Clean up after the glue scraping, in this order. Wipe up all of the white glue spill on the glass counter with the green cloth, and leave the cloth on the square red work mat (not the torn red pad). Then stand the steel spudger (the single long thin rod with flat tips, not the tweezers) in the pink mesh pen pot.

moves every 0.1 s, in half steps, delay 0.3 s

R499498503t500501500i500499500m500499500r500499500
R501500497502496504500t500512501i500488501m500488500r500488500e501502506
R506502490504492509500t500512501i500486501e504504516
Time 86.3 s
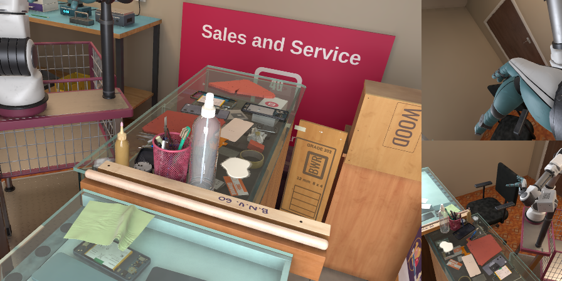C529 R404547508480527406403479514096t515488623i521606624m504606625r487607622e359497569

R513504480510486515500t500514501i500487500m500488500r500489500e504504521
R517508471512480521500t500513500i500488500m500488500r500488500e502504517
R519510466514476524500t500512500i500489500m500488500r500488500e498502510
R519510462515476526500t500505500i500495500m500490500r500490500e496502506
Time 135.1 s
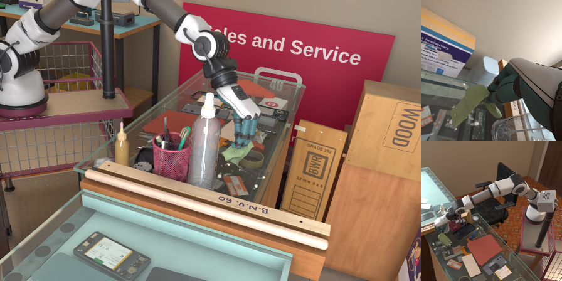C529 R529610455500600492575495434000t513542626i522551626m504550627r487547621e431532527

hold
hold
R521498488494498505500
R542504472489498510500
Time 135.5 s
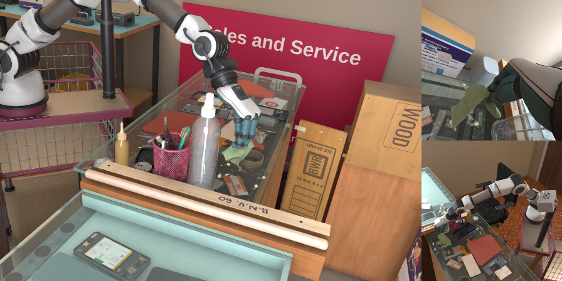C529 R529610455500600492575495434000t513542626i522551626m504550627r487547621e431532527

R557522463486498512500
R552536461485496510500
R534548474490496507500t503514496
R514552488t503513496
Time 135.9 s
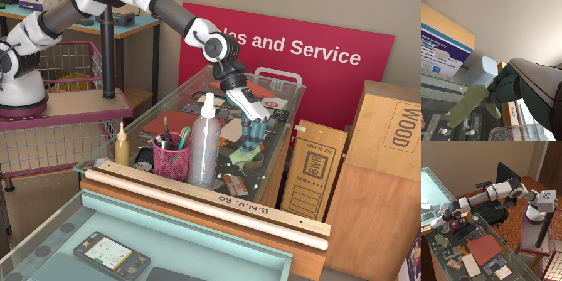C529 R537612450494599486576495435000t513542626i522551626m504550627r487547621e438542525

R503552496498500501500
R498550501
R499540503
R498526501
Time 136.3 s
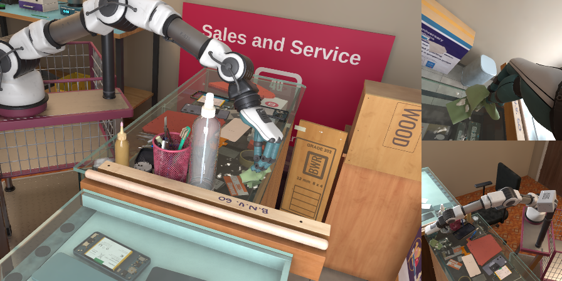C529 R541623446490598481577495437000t513542626i522551626m504550627r487547621e444553522

R497518499
R497516499
R504510503
R511502508
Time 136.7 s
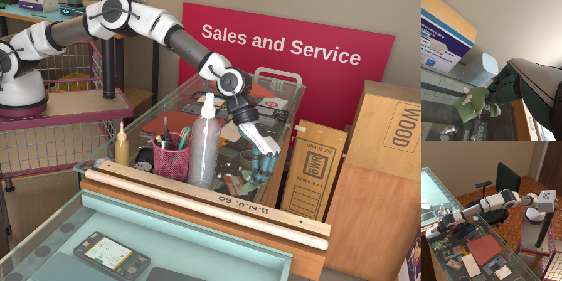C529 R541630446491598481577495437000t513542626i522550626m504550627r487547621e445556522

R506500517t503514496
R495498521t503516495i498490496
R484498512t503518494i498489496m501492496
R483500497t503520493i498488495
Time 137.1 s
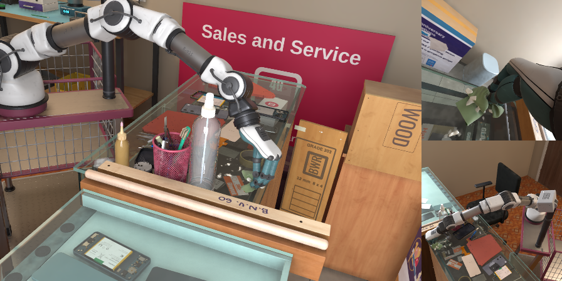C529 R543632447491598481577495437000t513542626i522551626m504550627r487547621e446558522

R496498491t503514496i498491497m501493497
R508498494t503516495i498490496
R513500505501500497500t503518494i498489496m501492496
R512500516503500496500t503520493i498488495
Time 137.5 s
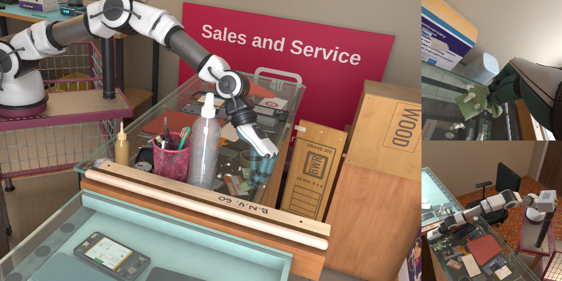C529 R541632448491598481577495437000t513542626i522551626m504551627r487547621e446555523

R510500524504500496500t503521493i497487495m501491496
R506500526t503523491i497486494m501491495
R496500524505500497500
R490500516505500497500
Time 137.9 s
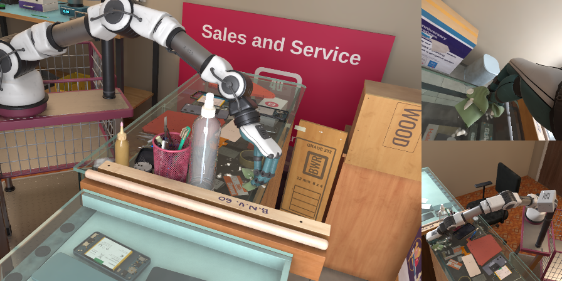C529 R544632450492598483577495436000t513542626i522551626m504551627r487547621e446557523

R497500508504500496500
R513498505504498496500
R520498508504498496500t504523492
R520500513504500496500
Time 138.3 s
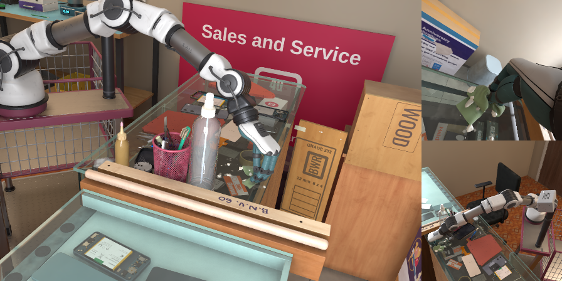C529 R543632453495599486577495436000t513542625i521551626m503551627r487547621e445554524

R516500523504500496500
R507500528504500496500
R494500523
R481500516502500499500
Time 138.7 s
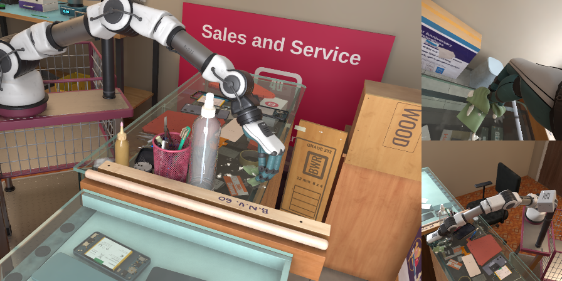C529 R548632455497599489577495436000t513543625i521552626m503551627r487547621e446556523

R482500500
R488500488
R502500486
R512500492
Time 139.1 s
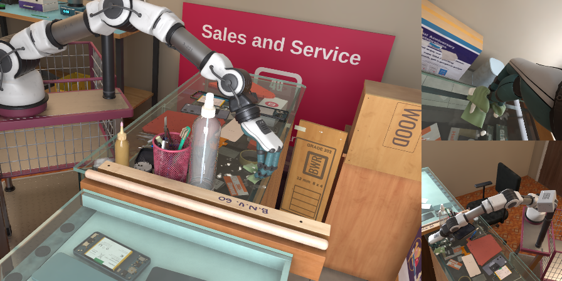C529 R546632458499599490577495437000t513543625i521552626m503551627r487547621e445553525

R513500507
R507500519
R495500522
R483500515
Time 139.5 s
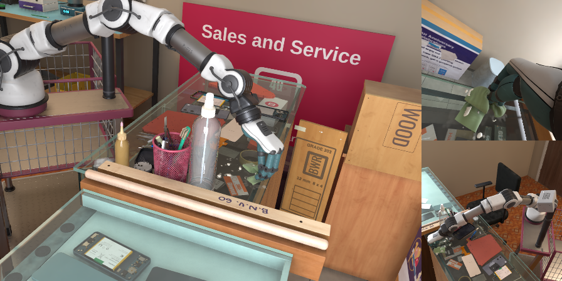C529 R547632456498599490577495436000t513543625i521552626m503551627r487547621e445555523

R479500502
R479496490
R487482487
R494462492
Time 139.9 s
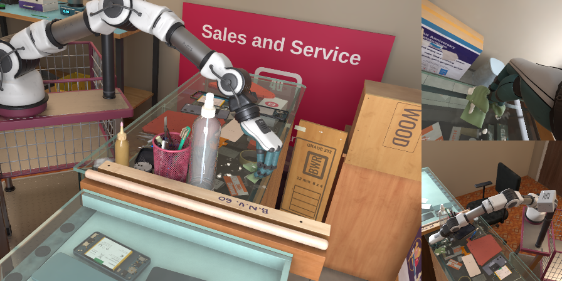C529 R545632459499599490577495437000t513543625i521552626m503551627r487547621e444552526

R496440500t504517494i499488495m501491496
R487426504t503512496i500490496m501493497
R472416507500502500500
R457418508500506500500t503513496
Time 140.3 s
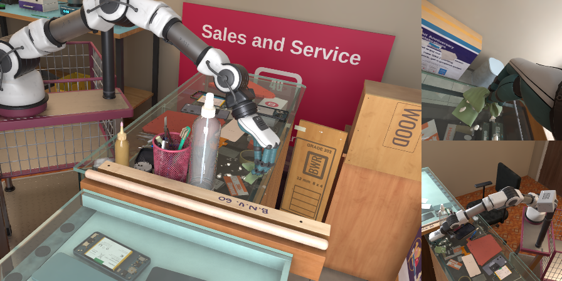C529 R544626457499599490577495437000t513543625i521552626m503551627r487547621e442549525

R432438502502512499500
R412470499502516499500i498491497
R416490497502516499500
R437496498502514499500t502515495i498490496
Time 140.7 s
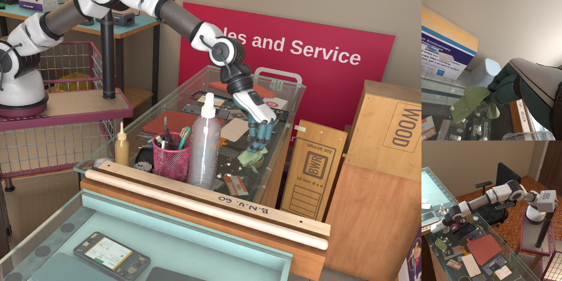C529 R535611458499600490574495433000t513542626i522551626m503551627r487547621e435536528

R463498498t502514496i499491497
hold
hold
hold
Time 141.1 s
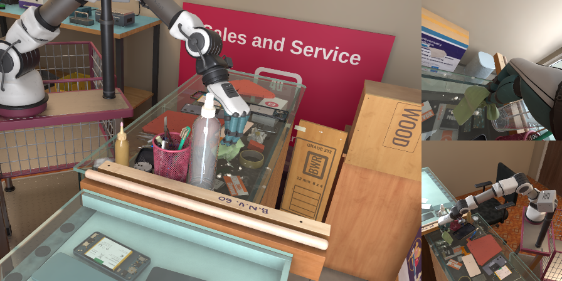C529 R522610457499600492568495426000t513541626i522551626m503550627r487547621e429528533

Rt502514496
hold
hold
R496518500
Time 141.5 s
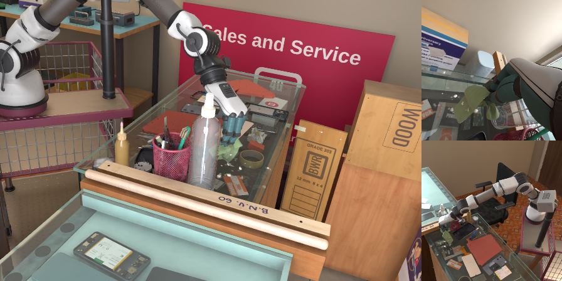C529 R522610457498600492568495426000t514541626i523551626m503551627r487547621e429528533

R495538498499498503500
R495554498
R495554498
R495548498501500502500
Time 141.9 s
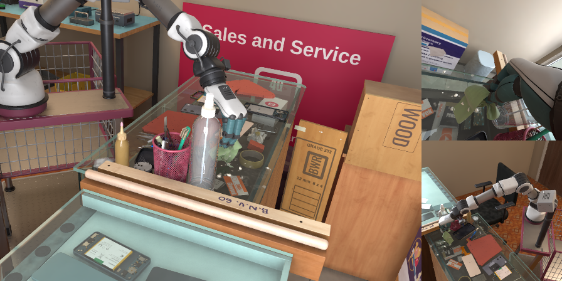C529 R521614457498600492568496427000t514542626i523551626m503551627r487547621e430529533

R496542500
R498536501
R496530502500498500500
R496524502
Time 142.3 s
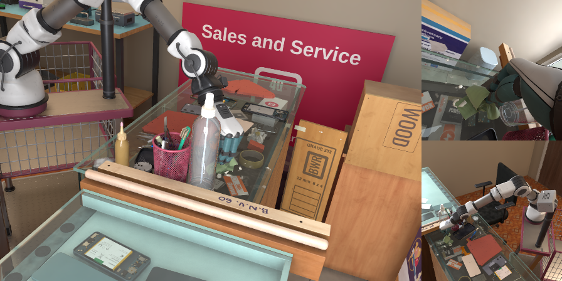C529 R521625456496600492568497427000t514542626i523551626m503551627r487547621e433533531

R498516501
R497510504
R494504505
R496500500
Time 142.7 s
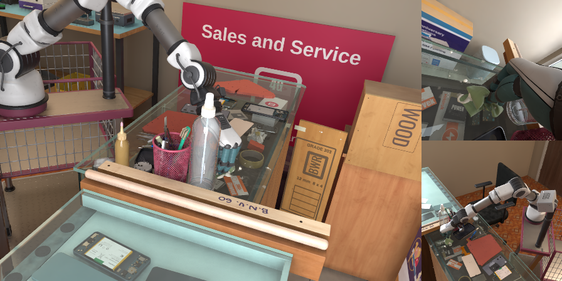C529 R520631456496600492569497428000t514542626i523551626m503551627r487547621e435535531

R499500494t502515495i497490496m501493496
R504500496t502517494i497489496
R508500503t503519493i498488495m501492496
R504500509t503521493i498487495
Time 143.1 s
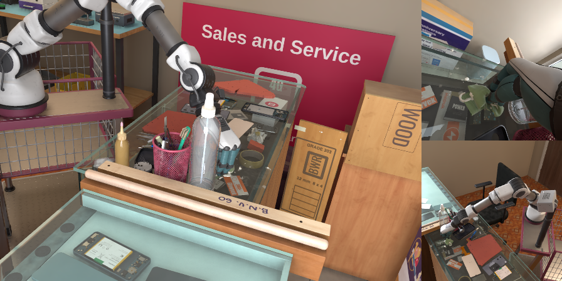C529 R520632456496600492569497428000t514542626i522551626m503551627r487547621e435535530

R497500513t503523492i498486495m501491496
R490500507i498486494
R488500499m501491495
R495500494
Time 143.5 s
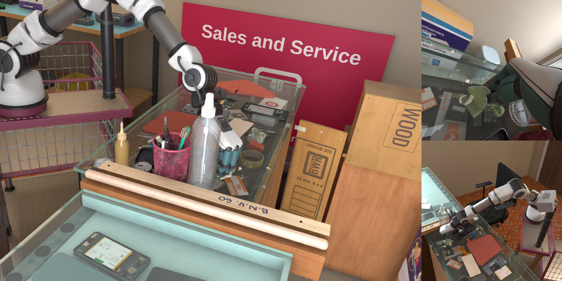C529 R521632457496600492569497428000t513542626i521551626m503551627r487547621e435536531

R501500493
R506500499
R507500505
R504500512
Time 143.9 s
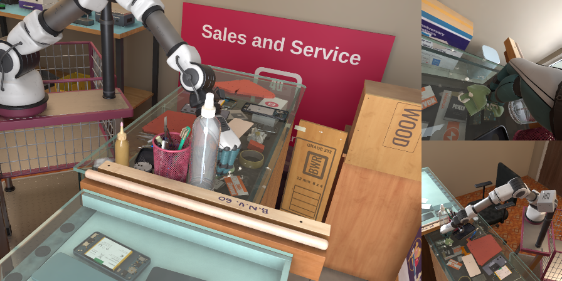C529 R520632456496600492569497428000t514542626i524550626m502550627r487547621e435536530

R495500512
R487500506
R486500498
R494500492
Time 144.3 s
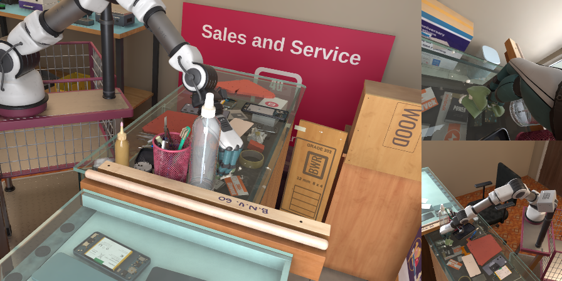C529 R521632457496600492569497428000t514542626i524550626m502550627r487547621e435536531

R502500490
R509500496
R511498504
R507494510
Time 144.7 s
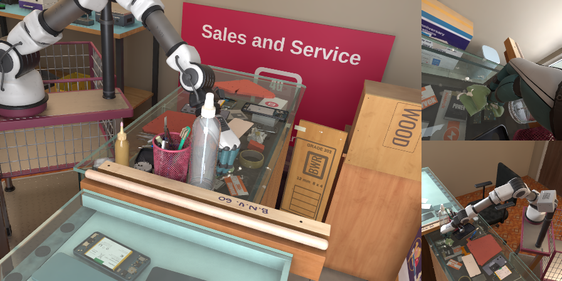C529 R520632456496600492569497428000t514542626i524550626m502550627r487547621e435536530

R502486513
R500470509t503517494i496490496m502493497
R501452506499502498500t502513496i496492497m502494497
R504434507499504498500
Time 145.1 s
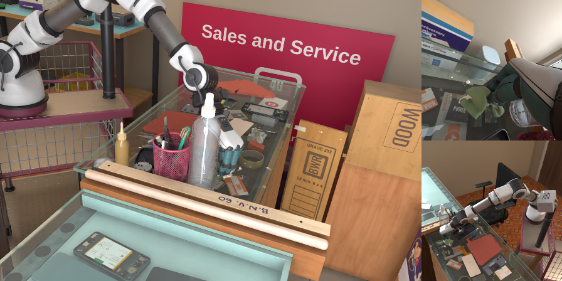C529 R522631457496600492569497428000t514542626i524550626m502550627r487547621e435536531

R509420513501508497500
R520416522501510497500
R533420531500512496500
R541448533501510497500
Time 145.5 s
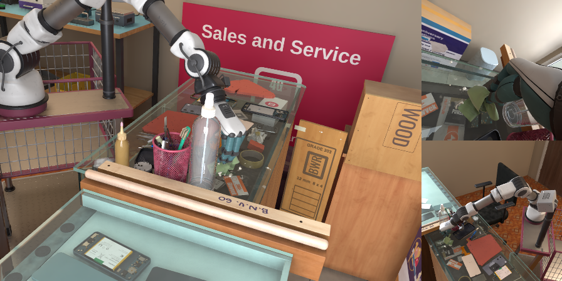C529 R523619459497600492567496426000t513542626i521551626m503550627r487547621e433532534

R540472531501508497500
R524490517
hold
hold
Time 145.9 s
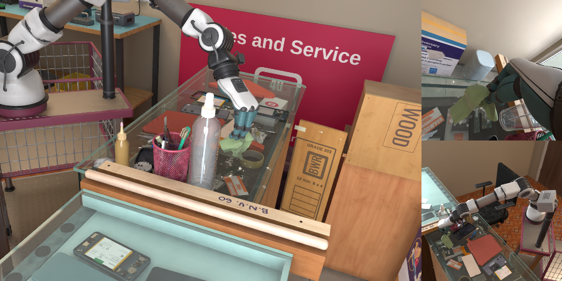C529 R531608464499600493561495421000t513542626i521551626m503550627r487547621e435533539

hold
hold
hold
hold
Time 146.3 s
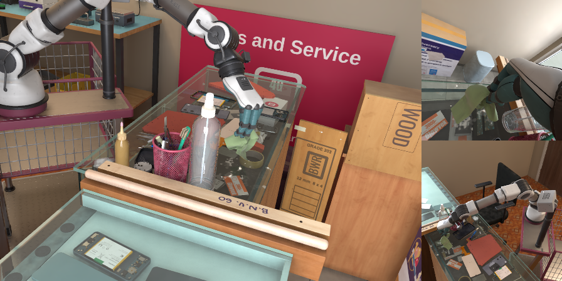C529 R532608465499600493561495421000t513542626i521551626m503550627r487547621e435534539

R488508481500504500500
R480520461500510500500
R477534453500510500500
R481542462499508498500
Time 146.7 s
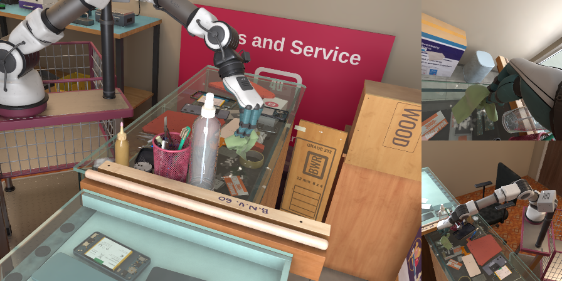C529 R532609464499600493560495420000t513542626i521551626m503550627r487547621e435534539

R486552471
R492552484
R493548490
R495542494
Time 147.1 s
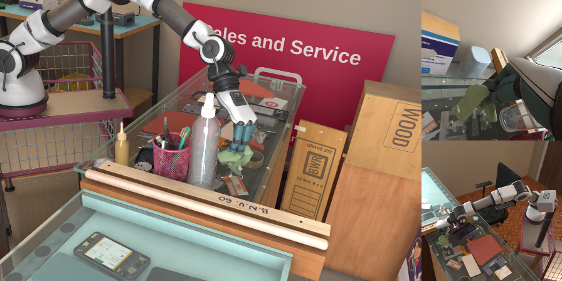C529 R528618456499600493555495417000t513542626i521551626m503550627r487547621e438538536

R496534497
R498530501
R496524502
R497516504
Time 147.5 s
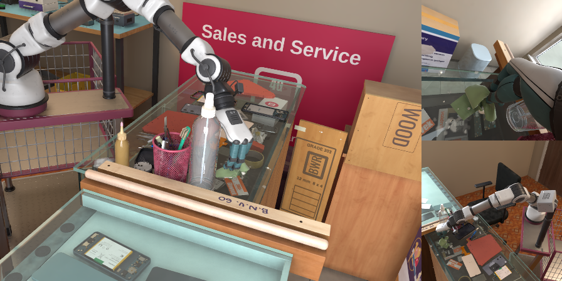C529 R527627454499600493555495417000t513542626i521551626m503550627r487547621e440542534

R496508504
R494504505
R496500502t503514496
R503500496t503516495i499489496m501493497
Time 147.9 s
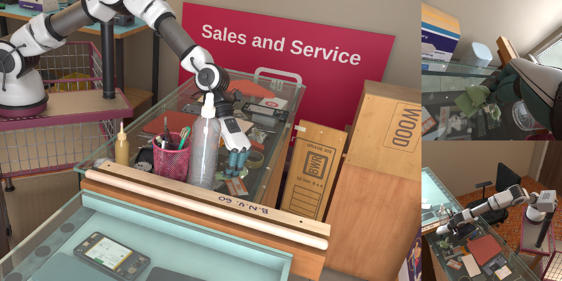C529 R527632454499600493555494417000t513542626i521551626m503550627r487547621e441543535

R506500499t503518494m501492496
R508500507t503520493i498487495
R503500514t503522493
R494500514t503523491i497486494m501491495
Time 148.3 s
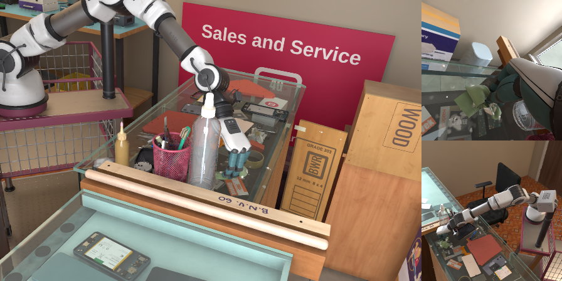C529 R528632454499600493555495417000t514542626i522551626m503550627r487547621e442544534

R487500506
R487500497
R496500493
R504500494
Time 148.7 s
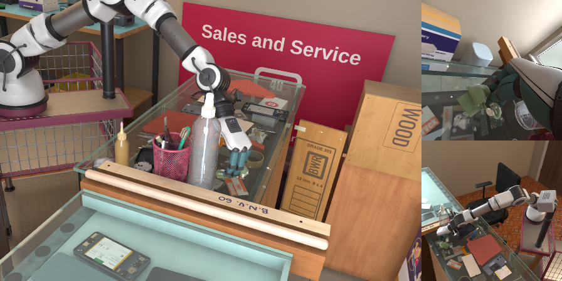C529 R527632456499600493555494417000t512542626i519552626m503550627r487547621e441543536

R509498500t505523492
R509498509
R502500517
R494500519t505521493m502491496
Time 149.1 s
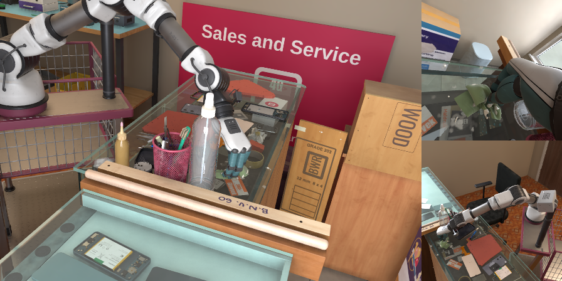C529 R528632455499600493555495417000t512542625i519552626m502551627r487547621e442544535

R491500513t505523492
hold
R506500504m502490495
R517500507
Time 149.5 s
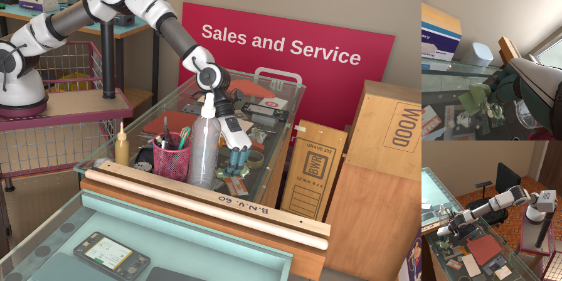C529 R528632457499600493555494417000t512543625i519552626m502551627r487547621e442543537

R521500514
R516500523
R505500529
R495500530
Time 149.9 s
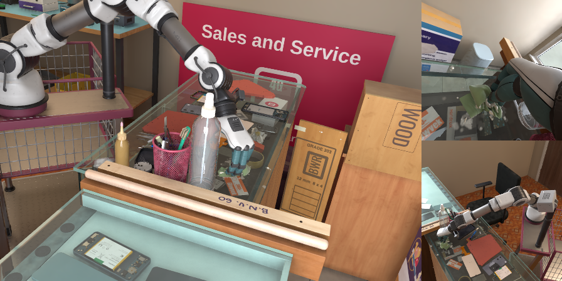C529 R530632458499600493555495417000t512543625i519552626m502551627r487547621e443545537

R484500521
R479500511
R487500500501506502500
R499498494501510502500
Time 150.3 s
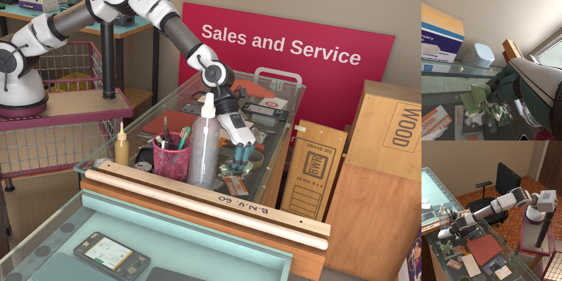C529 R530632463499600493555494417000t512543625i519552626m502551627r487547621e442544541

R513498496500512500500
R519500502500512500500
R517500516e516524519
R505500529
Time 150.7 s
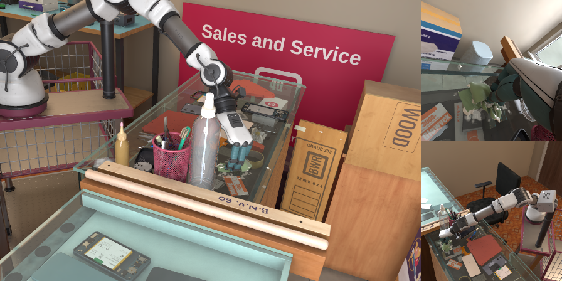C529 R530632463498600493551495414000t512543625i519552626m502551627r487547621e443545542

R492498533
R478500527
R470500511
R471498496
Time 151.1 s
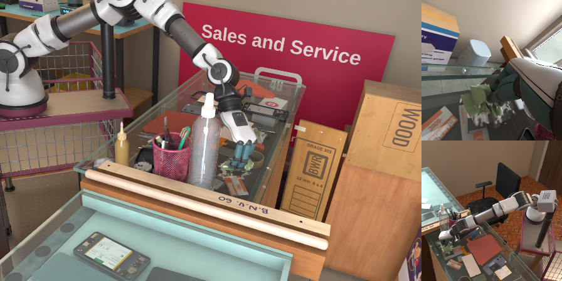C529 R531632467498600493548495412000t512543625i519553626m502551627r487547621e445547547

R489498487
R510500488
R519500502t504520493i501486495m502491496
R516496519t505522492i501485494
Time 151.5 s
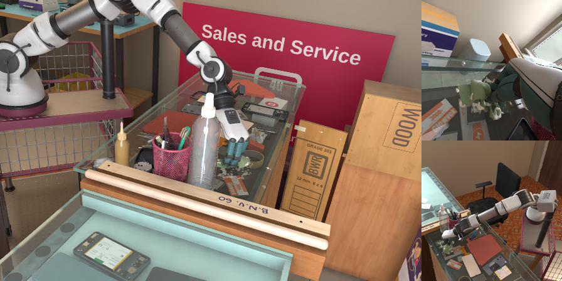C529 R527632467498600493548495412000t512543625i519552626m502551627r487547621e443544548

R510486529i500484494
R503474523m502490495
R504456512499498498500t503518494i498488495m501492496
R509442500500496500500t502513496i499490497m501493497
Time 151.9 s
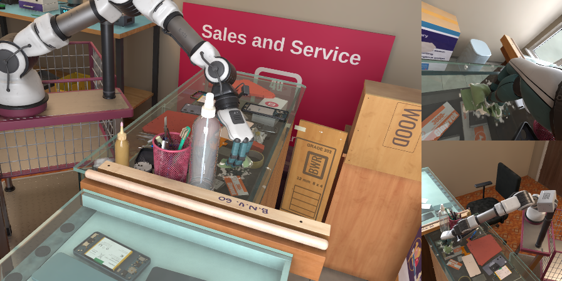C529 R531631469498600493548495412000t514542626i522552626m503551627r487547621e444546549

R521424492500490500500
R532416488500484500500
R552420488500482500500
R569434490500480500500
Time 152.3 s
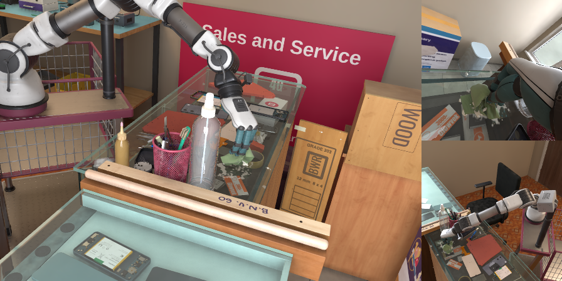C529 R533621470498600493551495414000t513541626i521551626m503550627r487547621e442542547

R568460493500484500500t503515495
R555478497501488497500t503517495i499490496m501493496
R531492500t503519494i499489496
Rt503514496i499492497m501494497
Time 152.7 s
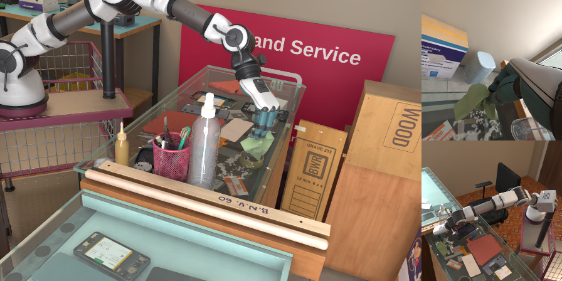C529 R546608467498600493561495421000t513541626i521551626m503550627r487547621e443546537

hold
hold
hold
hold
